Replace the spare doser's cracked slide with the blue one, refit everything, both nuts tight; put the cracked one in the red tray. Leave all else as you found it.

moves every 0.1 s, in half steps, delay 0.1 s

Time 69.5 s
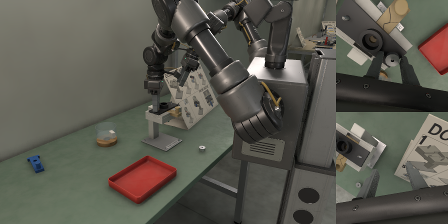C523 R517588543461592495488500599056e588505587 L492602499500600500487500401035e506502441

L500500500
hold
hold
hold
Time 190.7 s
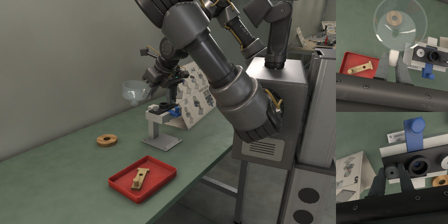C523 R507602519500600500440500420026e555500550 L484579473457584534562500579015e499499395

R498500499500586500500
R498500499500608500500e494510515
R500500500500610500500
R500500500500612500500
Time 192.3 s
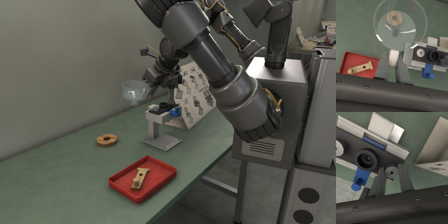C523 R507602519500600500500500600025e551508560 L484579473457584534562500579015e499499395

R500500500500540500500
R500500500501566498500
R500500500501592498500e495508504
R500500500500606500500
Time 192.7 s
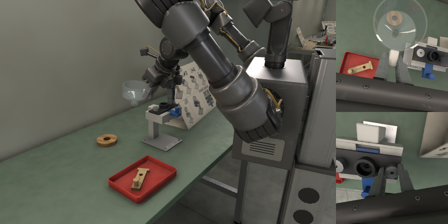C523 R507602519500600500538500592025e550510561 L484579473457584534562500579015e499499395

R500500500500608500500
R500500500500608500500
R500500500500606500500e493510505
R500500500500582500500
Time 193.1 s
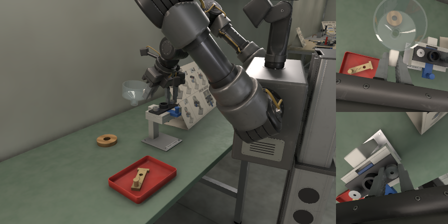C523 R507602519500600500591500541025e549512563 L484579473457584534562500579015e499499395

R498500499500556500500
R498500499500540500500
R498500499500536500500
R498500499500536500500
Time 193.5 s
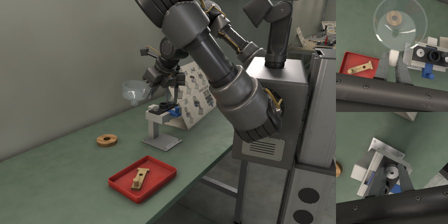C523 R507602519500600500600500503025e548514564 L484579473457584534562500579015e499499395

R498500499500536500500
R498500499500538500500
R498500499500536500500
R498500499500528500500
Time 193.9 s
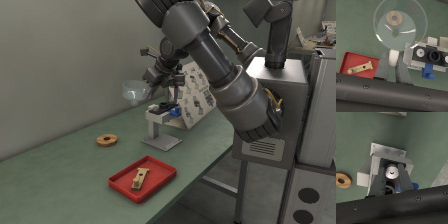C523 R507602519499600500597500477025e547515565 L484579473457584534562500579015e499499395

R500500500500494500500
hold
hold
hold
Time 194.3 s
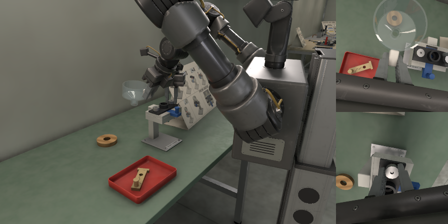C523 R507602519500600500597500476025e547515565 L484579473457584534562500579015e499499395

hold
R500500500500498500512
hold
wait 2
R502494501500498500523 L506500506
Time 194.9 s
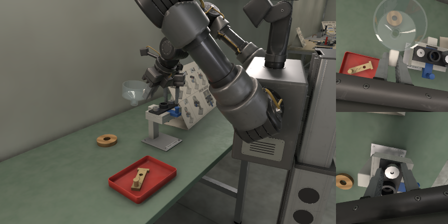C523 R507602519500600500597500477037e547515565 L484579473457584534562500579015e499499395

R506470510502494501500 L526500523
R510448524503486504500 L547502544
R521446546504464509500 L565504561
R529458564508442514500e568464538 L573506570e542472594
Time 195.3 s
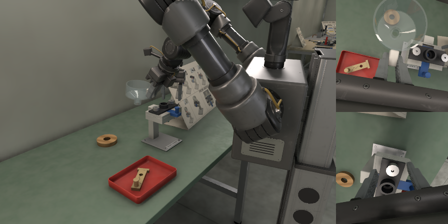C523 R508597521499600501598501481060e551512566 L489580477457584534562500579015e501496401

R529468571513430514500e574468541 L574508573e550476596
R528470570516426513500 L573512570e551482594
R527472567518428512500 L566516562
R529474568521428512500 L556520552
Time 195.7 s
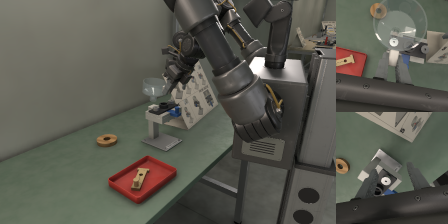C523 R513590535488599505596511527060e565506574 L503582491457584533562500579015e510492421

R529476568524430511500 L536524534
R528476570524430511500 L520524518
R528476570527430508500e575502542
R529476568528436507500e575504537 L500504500
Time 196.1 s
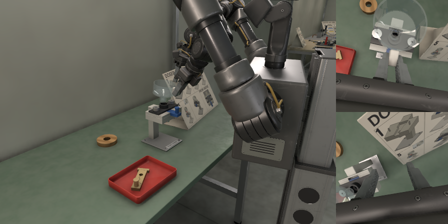C523 R519585549475596511570510571060e580505583 L512586499457584534562500579015e515492433

R528478561520454504500e569510536
R524482552510476503500e556514531
R514490533504492500500
hold
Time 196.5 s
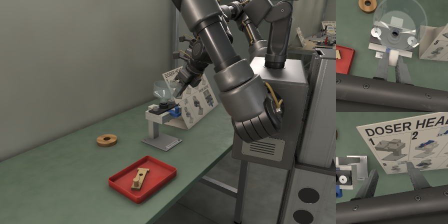C523 R525580561467593515542501591060e594507591 L512587499457584534562500579015e515493434

hold
R499500497500500500500
hold
hold
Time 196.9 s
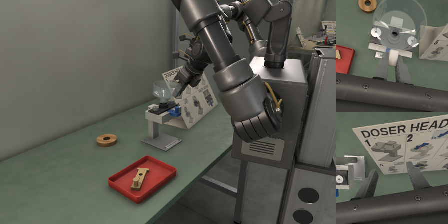C523 R525580563467593515541500591060e595507591 L512587499457584534562500579015e515493434

hold
hold
L501504498
L504508500
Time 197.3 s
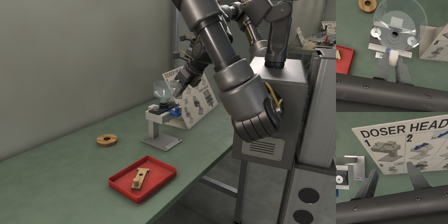C523 R525580563467593515541500591060e595507591 L512587499457584534562500579015e515493434

L504510500
L504508500
L501504498497502496500
L497502501493502492500
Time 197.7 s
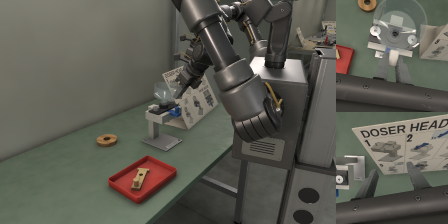C523 R525580563467593515541500591060e595507591 L512589499457584534562500579015e515493435

L495504502492500489500
L496508503492500489500
L498510504493500492500
L498508504495500493500
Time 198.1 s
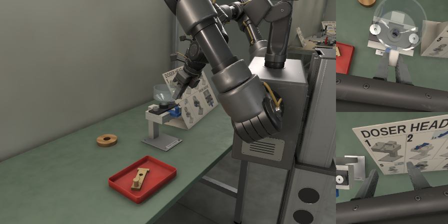C523 R525580563467593515541500591060e595507591 L512590499463588530562500578015e511495434

hold
hold
L501500498500500500526
hold
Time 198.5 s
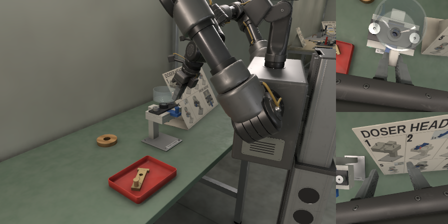C523 R525580563467593515541500591060e595507591 L511591500465590528562500578015e509496435

hold
hold
hold
hold
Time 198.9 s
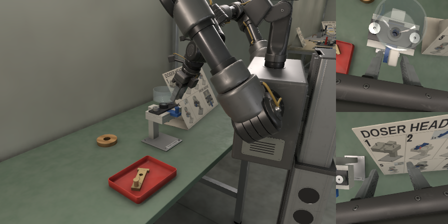C523 R525580563467593515541500591060e595507591 L512591500465590528562500578041e509496435

hold
L505486496
L513464489500500500519e523476474
L506450469500498500500
L487452445498498499500
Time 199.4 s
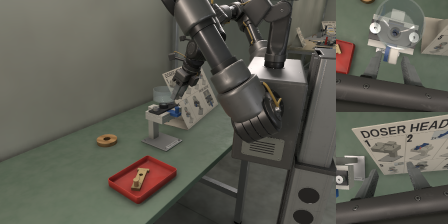C523 R525580563467593515541500591060e595507591 L512588499466590528562500578042e511494432

L460464428497496496500
L441482422497494496500
L431494418496492495500
R500500500 L431498418496492495500e464518407
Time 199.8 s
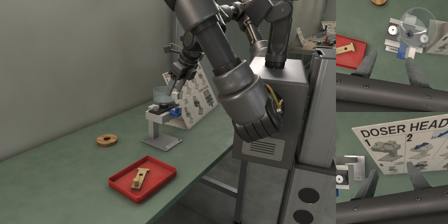C523 R525580563467593515541500591060e595507591 L506580486466590526560500580060e508492416

L433498419496492495500e471520408
L431500418496492495500e474524410
L430502420496492495500
L429502422497492496500
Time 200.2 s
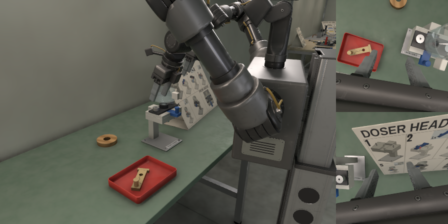C523 R526580563467593515541500591060e595507591 L492580470468592522556500583060e501496397

L437500431496494498500
L451500443498496499500
L468500462
hold
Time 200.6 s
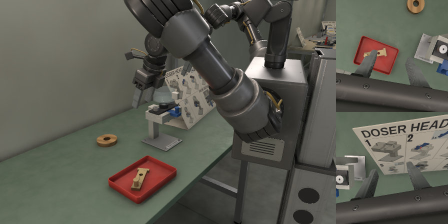C523 R525580563467593515541500591060e595507591 L479580456469593519552500585060e497503382

hold
hold
hold
hold
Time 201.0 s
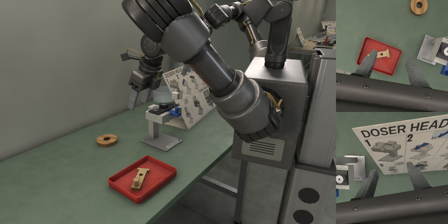C523 R525580563467593515541500591060e595507591 L478580454469593519552500585060e497504379

hold
hold
hold
hold
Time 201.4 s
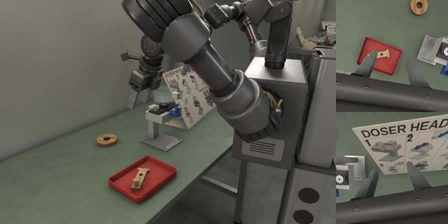C523 R525580563467593515541500591060e595507591 L478580454469593519552500585060e497504380

hold
hold
hold
hold
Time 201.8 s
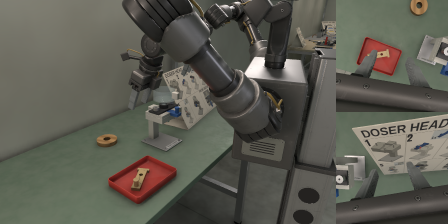C523 R525580563467593515541500591060e595507591 L478580454469593519552500585060e497504380

hold
hold
hold
hold
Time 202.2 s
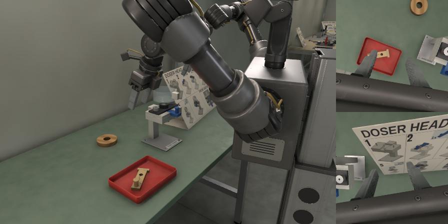C523 R525580563467593515541500591060e595507591 L478580454469593519552500585060e497504380

done
